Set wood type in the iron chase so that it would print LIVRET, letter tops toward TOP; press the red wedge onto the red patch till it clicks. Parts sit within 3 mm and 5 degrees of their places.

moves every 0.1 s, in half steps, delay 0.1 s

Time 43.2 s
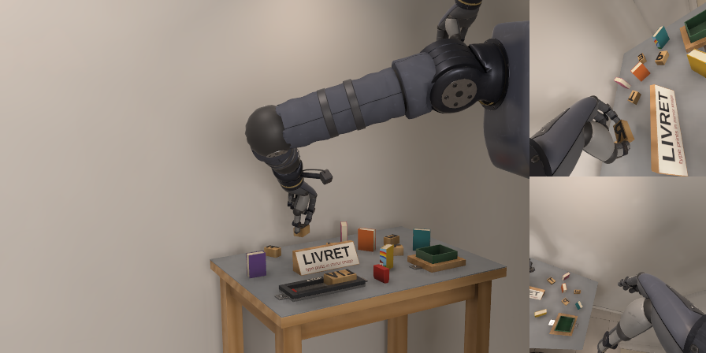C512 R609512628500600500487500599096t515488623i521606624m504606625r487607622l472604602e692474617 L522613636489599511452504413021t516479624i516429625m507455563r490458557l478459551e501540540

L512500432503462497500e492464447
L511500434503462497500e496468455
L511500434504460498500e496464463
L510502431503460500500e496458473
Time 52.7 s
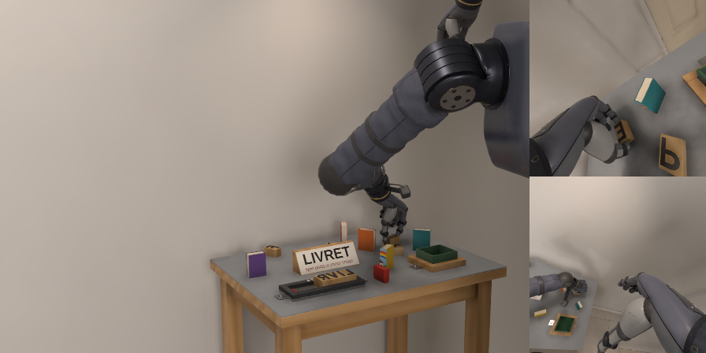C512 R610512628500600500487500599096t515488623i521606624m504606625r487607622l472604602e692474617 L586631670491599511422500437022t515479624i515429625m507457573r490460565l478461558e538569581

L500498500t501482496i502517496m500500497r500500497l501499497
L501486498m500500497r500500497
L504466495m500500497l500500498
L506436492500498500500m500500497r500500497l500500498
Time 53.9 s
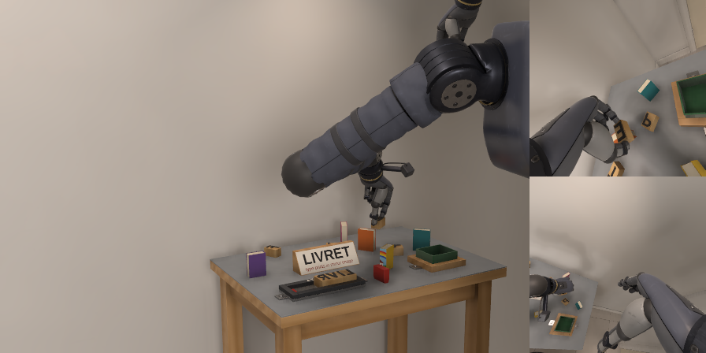C512 R609512628500600500487500599096t515488623i521606624m504606625r487607622l472604602e692474617 L570613647490599511448504415021t515479624i515429625m507456563r490458557l478458551e518564560

L429502410504458498500e454462402
L429502410504458498500e457450408
L427500409503456500500
L428500408503456500500
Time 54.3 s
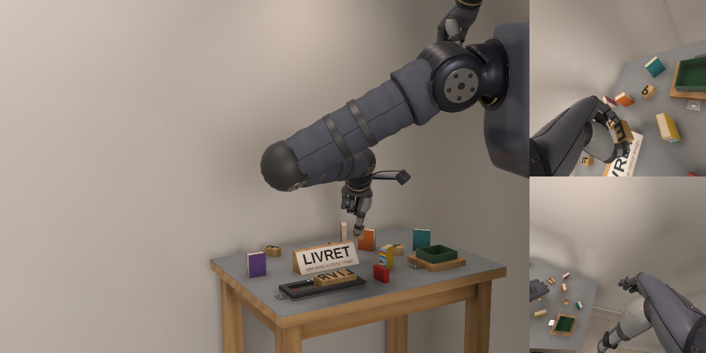C512 R609512628500600500487500599096t515488623i521606624m504606625r487607622l472604602e692474617 L554613627488599511478508403021t515479624i515429625m507455562r490457556l478458551e507556538

L428502408503456500500
L427502409503456500500
L427502409504458501500
L429502410504458501500
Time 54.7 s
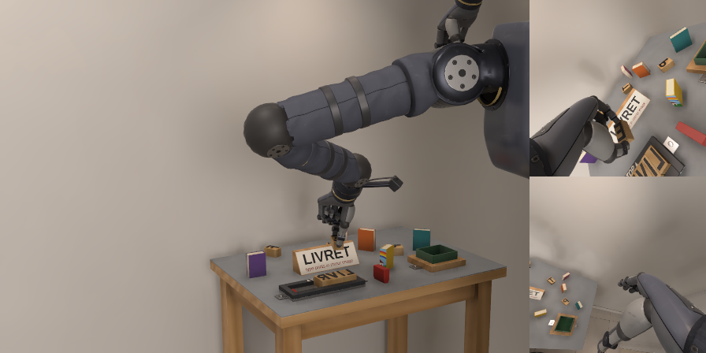C512 R609512628500600500487500599096t515488623i521606624m504606625r487607622l472604602e692474617 L538613607485598509510511401021t515479624i515429625m507455562r490457556l478458551e500537523

L432502413503458500500
L442508426502464501500
L455518445502472501500
L473542467500484503500
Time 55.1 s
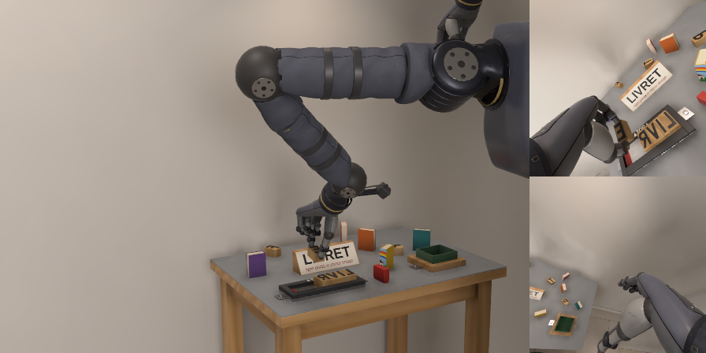C512 R610512628500600500487500599096t515488623i521606624m504606625r487607622l472604602e692474617 L525614590482598508536514408021t515479624i515429625m507455562r490457556l478458551e497513528

L487560487499494502500
L497552495
L500532500
L502514501
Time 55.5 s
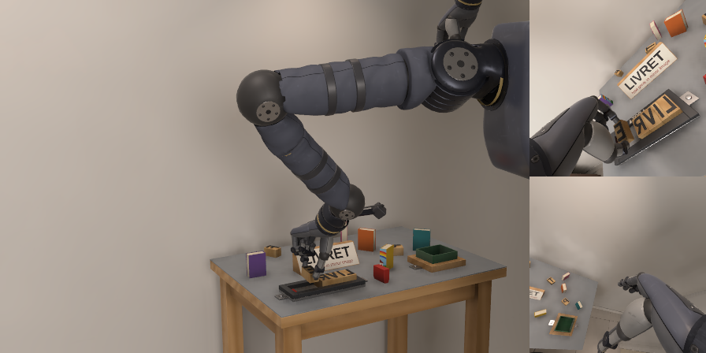C512 R609512628500600500487500599096t515488623i521606624m504606625r487607622l472604602e692474617 L522624587482598507541514410021t515479624i515429625m507455562r490457556l478458551e498523523

hold
hold
hold
L502504501502500501500
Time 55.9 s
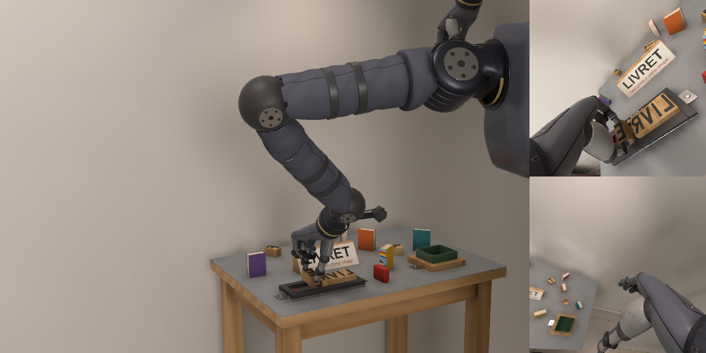C512 R610512628500600500487500599096t515488623i521606624m504606625r487607622l472604602e692474617 L522625587482598507540514410021t515479624i515429625m507455562r490457556l478458551e498526522

L505508504
L506510502
L504508501
L504504498
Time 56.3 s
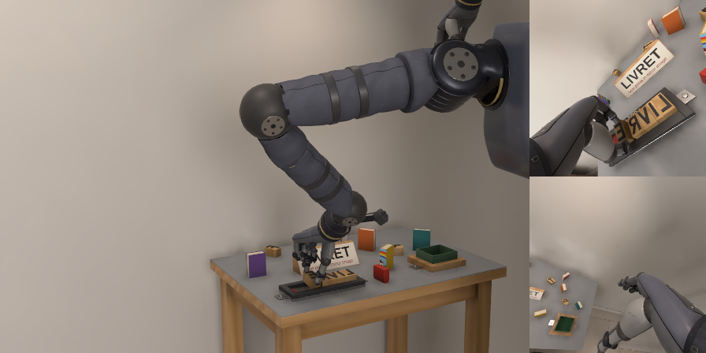C512 R609512628500600500487500599096t515488623i521606624m504606625r487607622l472604602e692474617 L523627588481598507540514410021t515479624i515429625m507455562r490457556l478458551e499529520

L503502497
L500502500494500498500
L499504502487500494500
L497504503484500492500
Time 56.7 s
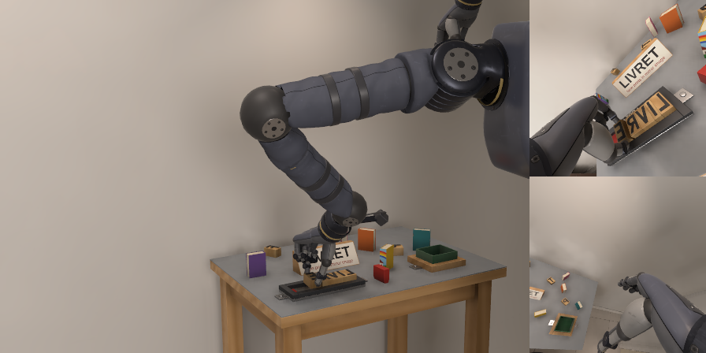C512 R609512628500600500487500599096t515488623i521606624m504606625r487607622l472604602e692474617 L523628588482598504541511409021t515478624i514429625m507455562r490457556l478458551e499530520

L499504504484500492500
L500506503
L500506503497500497500
L502504501
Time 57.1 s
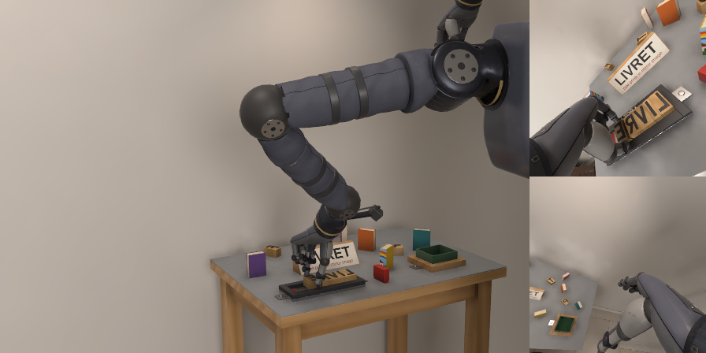C512 R609512628500600500487500599096t515488623i521606624m504606625r487607622l472604602e692474617 L523629588486599495541501409021t515478624i514429625m507455562r490457556l478458551e499529521

L504502501
L506502502
hold
L502500501
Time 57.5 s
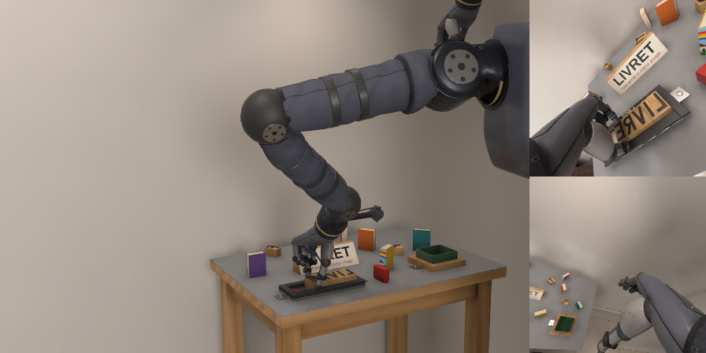C512 R609512628500600500487500599096t515488623i521606624m504606625r487607622l472604602e692474617 L524630589487599495541501409021t514478624i514429625m507455562r490457556l478458551e499531521

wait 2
Lt501492498i502509498
Lt501500500i500501500
Lt500501500i500498500
Lt500502500i500497500
Lt500503500i500496500
Lt500506500i500494500m500501503r500501502l500501501
L500500500t500504500i500496500m500501506r500503503l501502505
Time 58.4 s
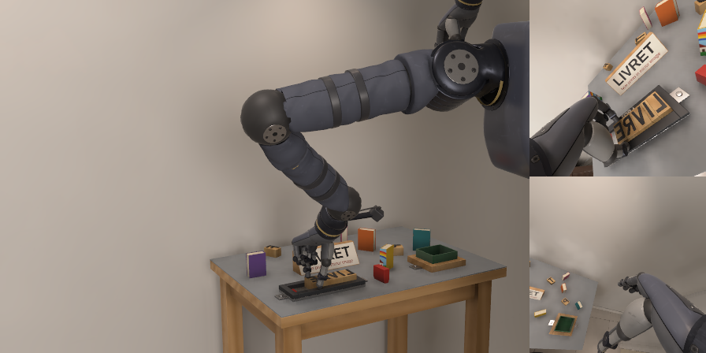C512 R609512628500600500487500599096t515488623i521606624m504606625r487607622l472604602e692474617 L524630589487599495541501409026t514481624i514425625m507455562r490457556l478458551e499531521

Lt501503500m500500507r500502506l500501504
Lm499500506r500501504l501502504
Lm499500506r500500503l501501504
L500492500r500500502l501501504
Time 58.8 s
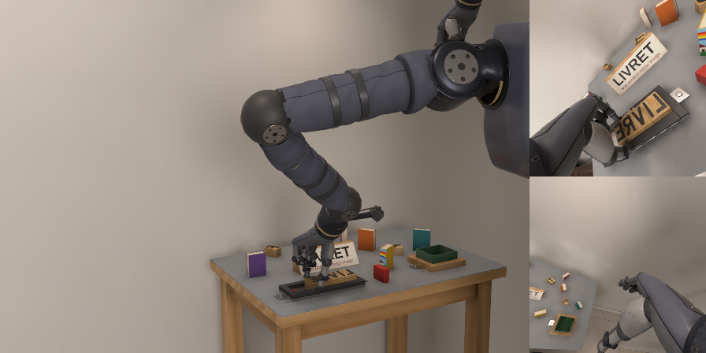C512 R609512628500600500487500599096t515488623i521606624m504606625r487607622l472604602e692474617 L524630589487599495541501409032t515485624i514421625m507456569r490460561l478460555e499531521

L500480500i501500500r500500502
L502460501m500500501r500500502
L503438503500504500500r500500502l500500501
L506436515500516500500r500500502
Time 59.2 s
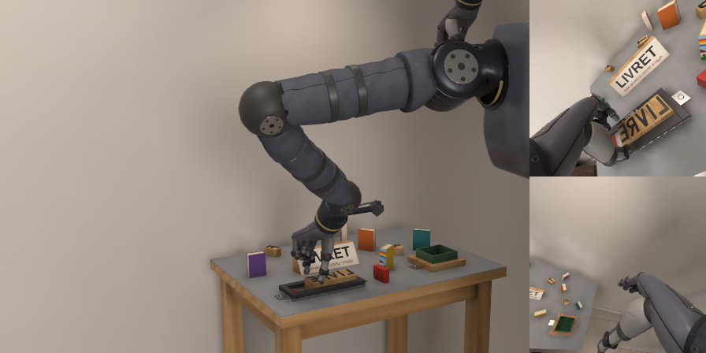C512 R609512628500600500487500599096t515488623i521606624m504606625r487607622l472604602e692474617 L524623589487599495540501409032t515485624i515421625m506456574r490460564l479461559e497521524

L512458539500532500500
L518482556498548499500
L519494568498560499500
L519498568500562500500
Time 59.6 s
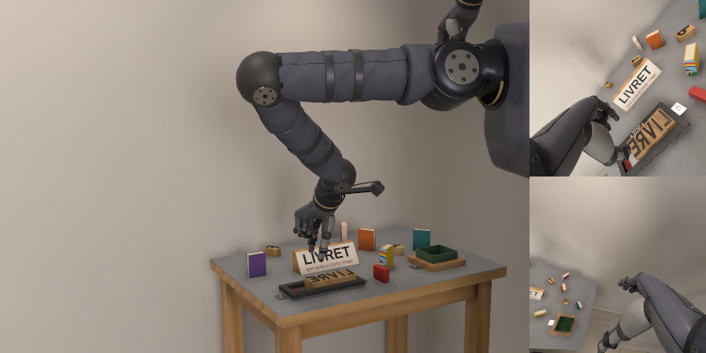C512 R610512628500600500487500599096t515488623i521606624m504606625r487607622l472604602e692474617 L527616596486599498519500402032t515485624i515421625m506456574r490460566l479461559e497516527

L517500561500556500500
L515500557500550500500
L514498555503548500500e506552508
L515500554502548501500
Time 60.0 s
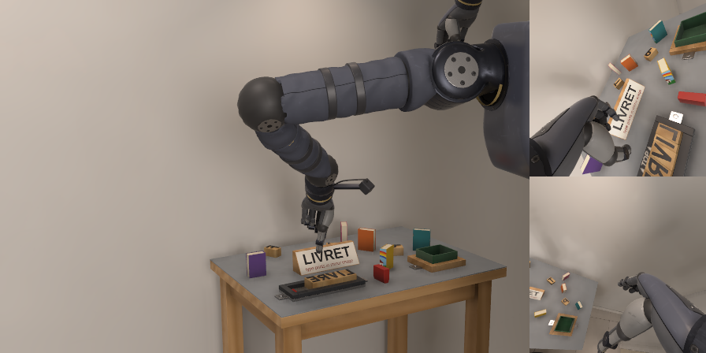C512 R609512628500600500487500599096t515488623i521606624m504606625r487607622l472604602e692474617 L530616610487599503477500403032t515485624i515421625m506456574r490460566l479461559e498528524

L514500553500548500500
L516502552500550500500
L517500558500552500500
L519500562500556500500
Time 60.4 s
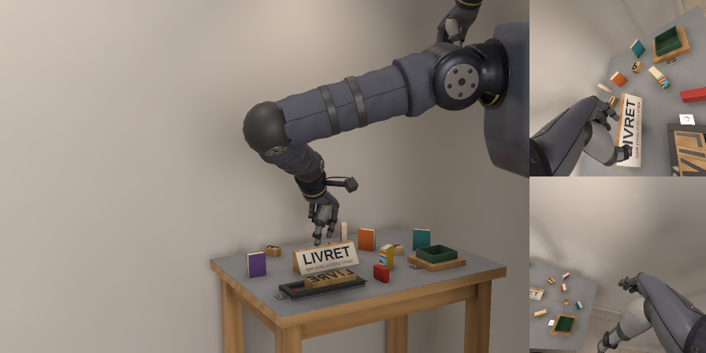C512 R609512628500600500487500599096t515488623i521606624m504606625r487607622l472604602e692474617 L534616622488599508444500417032t515485624i515421625m506456574r490460566l479461559e500539530

L521498569500562500500
L523500573500568500500
L523500576502568501500
L521500575502566501500
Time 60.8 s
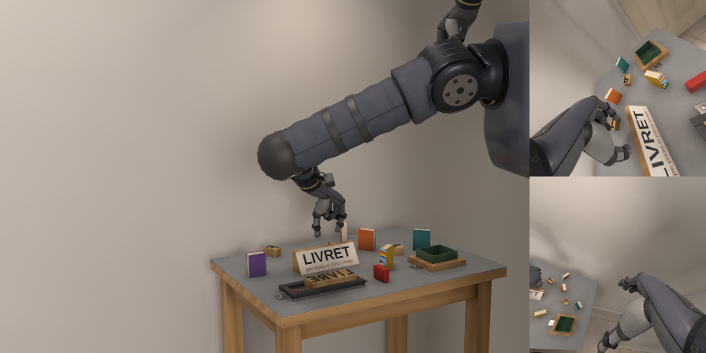C512 R609512628500600500487500599096t515488623i521606624m504606625r487607622l472604602e692474617 L538616637493599512413500451032t515485624i515421625m506456574r490460566l479461559e507554546

L520500571500564500500
L519502559500554500500
L512502539502536501500
L503504518500518503500
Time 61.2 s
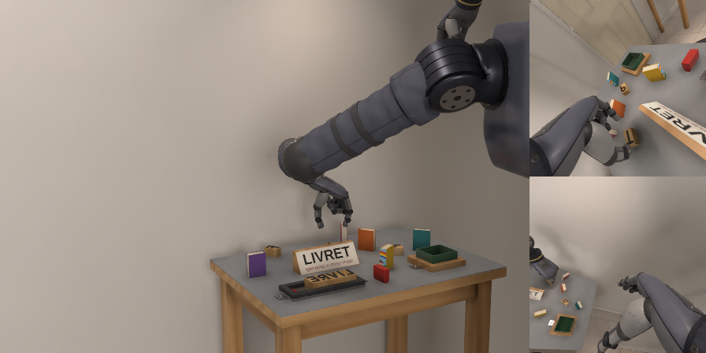C512 R609512628500600500487500599096t515488623i521606624m504606625r487607622l472604602e692474617 L544616653500599514400501495032t515485624i515421625m506456574r490460566l479461559e520558571

hold
hold
L498500499500500500500
hold
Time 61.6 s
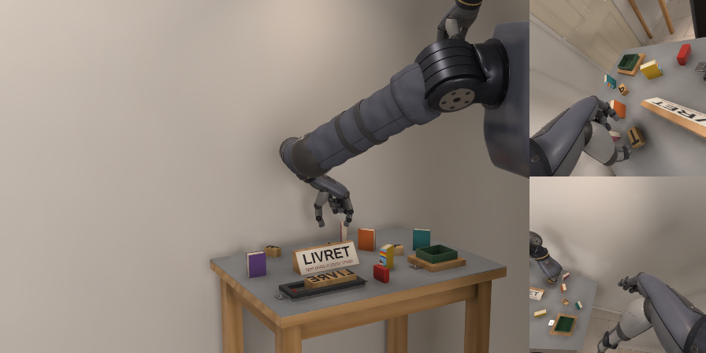C512 R609512628500600500487500599096t515488623i521606624m504606625r487607622l472604602e692474617 L544616655500599514400500503032t515485624i515421625m506456574r490460566l479461559e523558576

hold
L502506501
L500514503
L501532506
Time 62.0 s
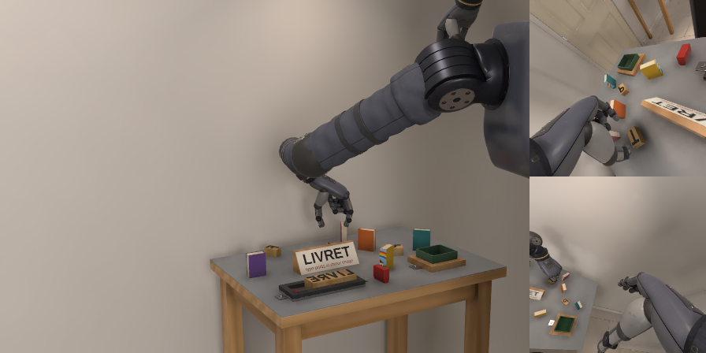C512 R610512628500600500487500599096t515488623i521606624m504606625r487607622l472604602e692474617 L544617655501599514400500504032t515485624i515421625m506456574r490460566l479461559e524558577

L502546507
L502554507
L501552506
L501536506
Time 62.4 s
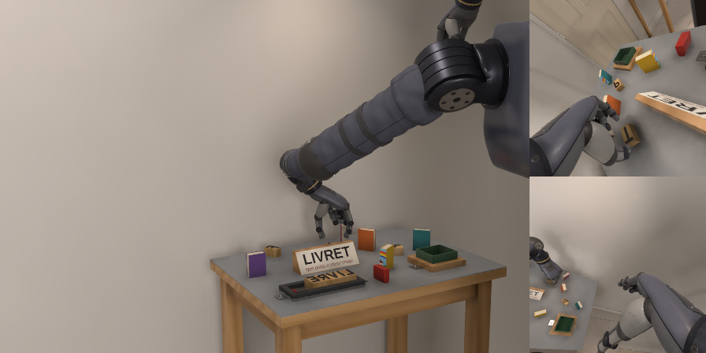C512 R609512628500600500487500599096t515488623i521606624m504606625r487607622l472604602e692474617 L544626657501599514400500504032t515485624i515421625m506456574r490460566l479461559e528560580

L500518503
L499506502
hold
hold
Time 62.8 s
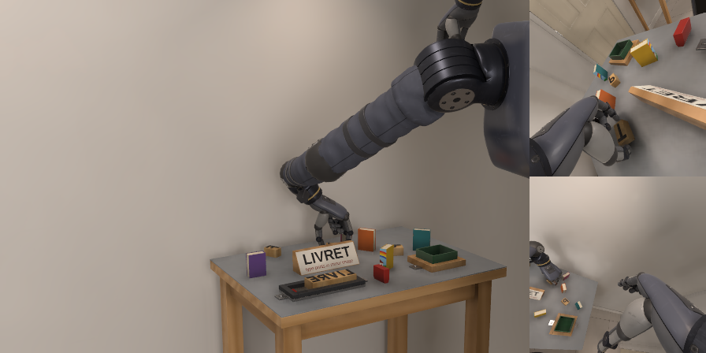C512 R610512628500600500487500599096t515488623i521606624m504606625r487607622l472604602e692474617 L544631658501599514400500504032t515485624i515421625m506456574r490460566l479461559e531561582

hold
Lt500495500i500505500
hold
Lt500495500i500505500
Lt500496500i500505500
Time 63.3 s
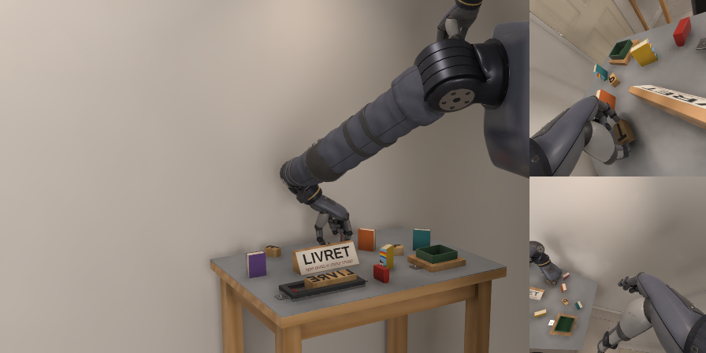C512 R609512628500600500487500599096t515488623i521606624m504606625r487607622l472604602e692474617 L544631658501599514400500504026t515482624i515425626m506456574r490460566l479461559e531561582

Lt500497500i500505500
Lt500497500i500502500
Lt500495499i500505499
Lt501489498i501512497m500500497r500500498l501499498
Lt501483496i502517495r500500497
Lm500500497l501500497
L501492498t501483496i502517496m500500497r500500497l501500497
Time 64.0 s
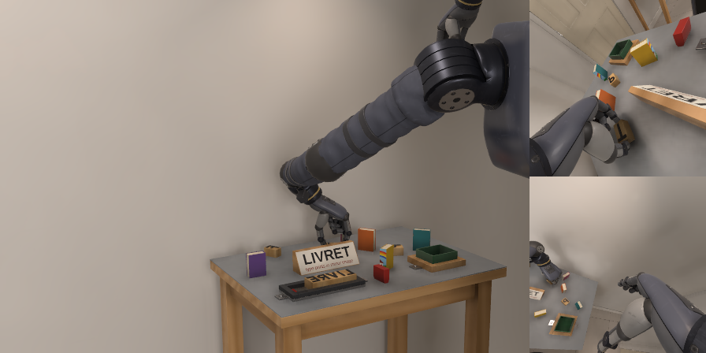C512 R609512628500600500487500599096t515488623i521606624m504606625r487607622l472604602e692474617 L544631658501599514400500504021t515479624i516429625m506456571r490460563l479461557e531561582

L500480497m500500497r500500497
L498454493m500500497l500500498
L499422489m500500497r500500497l500500498e456478472
L496418476500506500500
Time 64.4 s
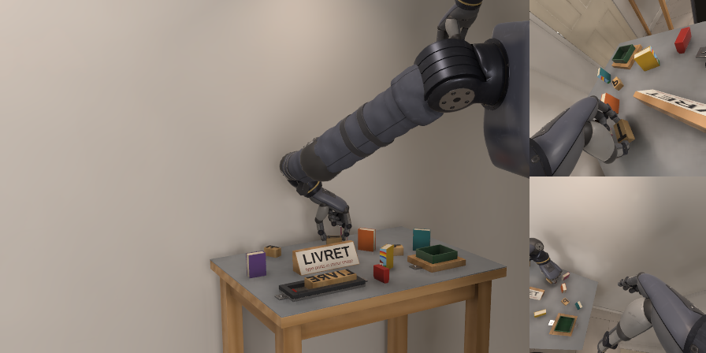C512 R610512628500600500487500599096t515488623i521606624m504606625r487607622l472604602e692474617 L544624657500599514400500504021t515478624i516429625m506456568r490460560l479461555e528561580

L487440459500516497500m500500497r500499497l500499498
L477468437499526494500
L466488415499538494500m500499497l500499498
L459500399497546495500
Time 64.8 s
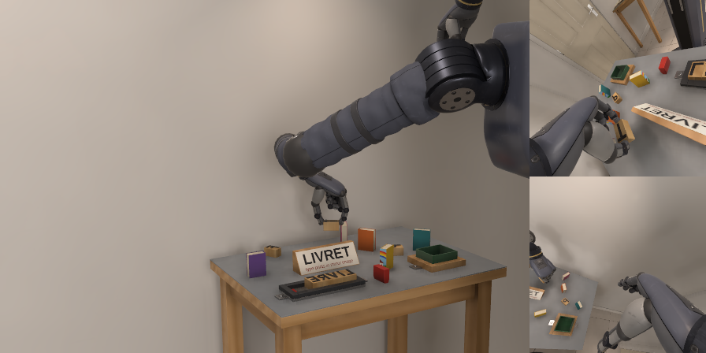C512 R610512628500600500487500599096t515488623i521606624m504606625r487607622l472604602e692474617 L540613646504599514402502518021t515478624i516429625m506456564r490459558l479460553e519556572

L455502394497548495500r499499499l500499499
L457500395498550493500
L459500396495550493500
L457500395494550495500r500498499e471474453
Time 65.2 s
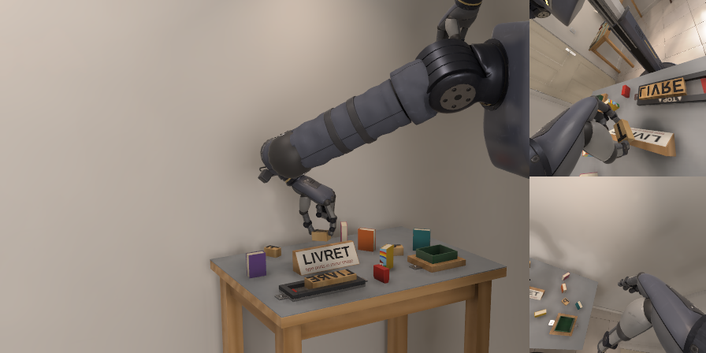C512 R609512628500600500487500599096t515488623i521606624m504606625r487607622l472604602e692474617 L531613623513599510415506552021t515478624i516429625m506455563r490459557l478459551e511554560

L457502395494550495500e472470449
L458502393494548495500e474470450
L459502396494548495500
L462506407494544498500
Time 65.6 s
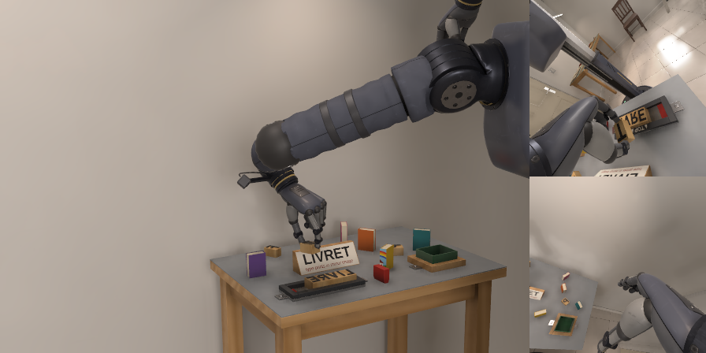C512 R609512628500600500487500599096t515488623i521606624m504606625r487607622l472604602e692474617 L522613599518598500440511579021t515478624i516429625m506455563r490457556l478459551e505548549

L473514429494534498500
L483532455496522499500
L492552481
L498556496500502500500
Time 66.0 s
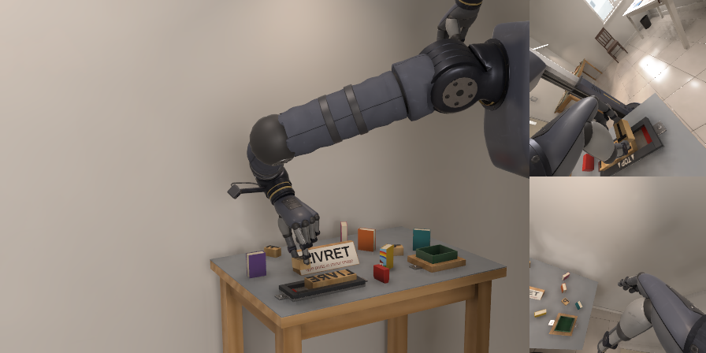C512 R610512628500600500487500599096t515488623i521606624m504606625r487607622l472604602e692474617 L516618586518598493459514590021t515478624i516429625m506455563r490457556l478459551e502544542

L500540500
L502520501
L500506500
hold
